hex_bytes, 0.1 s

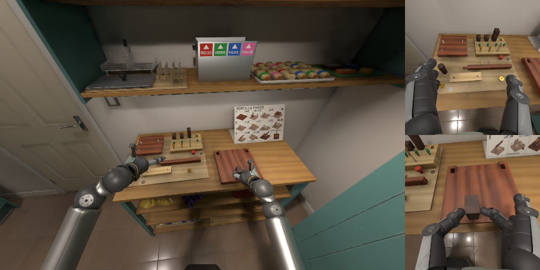R 221 666 441, -9 64 76, 99 0 12, 28, tips 0 -23 144, 23 82 144, 0 22 146, -23 82 144. L -269 521 420, -1 58 82, 100 0 1, 126, tips 0 76 145, 23 -74 147, 0 -74 147, -23 -74 147. Base. Head 0 41. Camera 796, 0 66 75, 100 0 0

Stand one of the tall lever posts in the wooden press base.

85C7E1799800800800C158007DF80280081C7F280081A80080081C7F2800800800800800800000800800800800800800800800800800800800800800800800800
